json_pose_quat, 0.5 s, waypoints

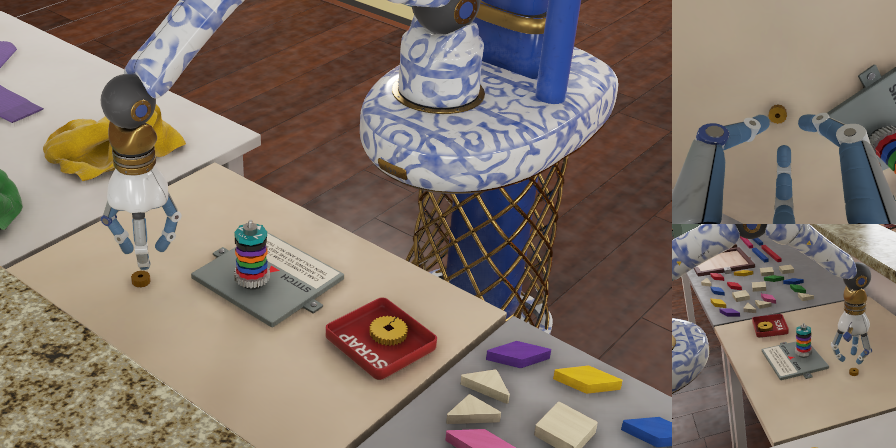R 622 -123 61, 0 0 -100, -34 94 0, 39, tips 0 -28 146, 24 14 146, -24 14 146. Base. Camera 1387 925 980, -62 -54 -56, -66 75 2
{"arm": {"position": [0.622, -0.123, 0.061], "rotation": [0.001, -0.173, 0.985, -0.001], "gripper": 0.039, "thumb": [0.000, -0.028, 0.146], "index": [0.024, 0.014, 0.146], "middle": [-0.024, 0.014, 0.146]}, "base": [0.000, 0.000, 0.000]}

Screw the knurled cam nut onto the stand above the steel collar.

{"arm": {"position": [0.628, -0.130, 0.029], "rotation": [0.004, -0.220, 0.976, -0.002], "thumb": [0.000, -0.027, 0.146], "index": [0.023, 0.013, 0.146], "middle": [-0.023, 0.013, 0.146]}}
